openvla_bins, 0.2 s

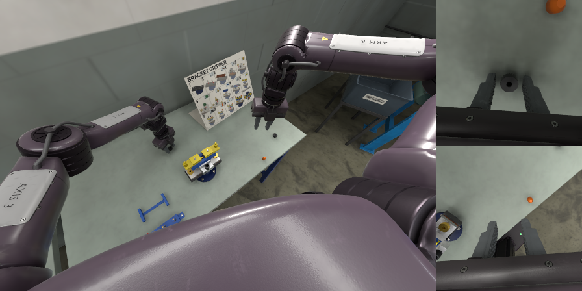R 174 -77 579, 0 55 84, 100 4 -2, 33. L -258 12 777, 0 53 85, 40 -78 49, 38. Base. Camera 677, 0 -54 -84

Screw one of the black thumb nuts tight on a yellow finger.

128 128 128 128 128 128 77 128 128 128 128 128 128 0 128 128 128
